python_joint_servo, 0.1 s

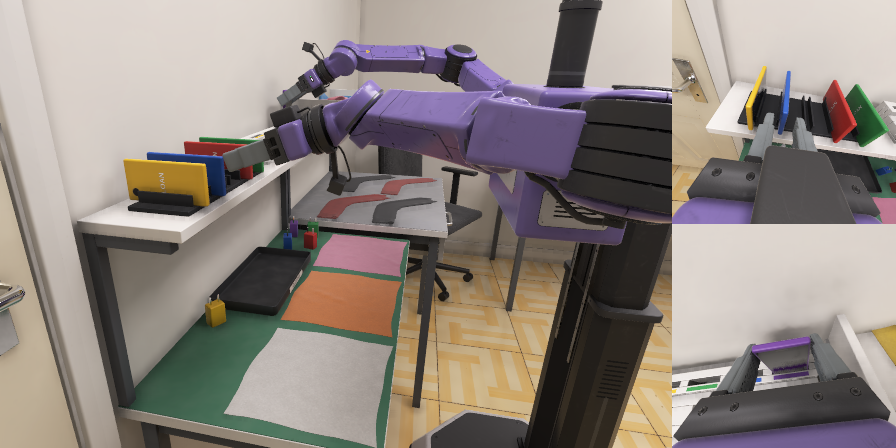R joints 137 55 47 88 71 47 27, 702 -362 1165, 83 -1 -55, -1 -100 0, 71. L joints 133 77 53 131 -129 -61 91, 577 282 1121, 94 -1 -35, -2 -100 0, 29. Torso joints 735. Base. Camera 310 873 1254, 18 -92 -35, -98 -19 2
right.servo_j([2.391, 0.953, 0.827, 1.541, 1.238, 0.814, 0.477])
right.gripper.move(0.071)
left.servo_j([2.321, 1.353, 0.932, 2.281, -2.244, -1.057, 1.588])
left.gripper.move(0.029)
torso.move(0.735)
base.move(0.000, 0.000, 0.000)

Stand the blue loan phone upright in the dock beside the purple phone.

pass
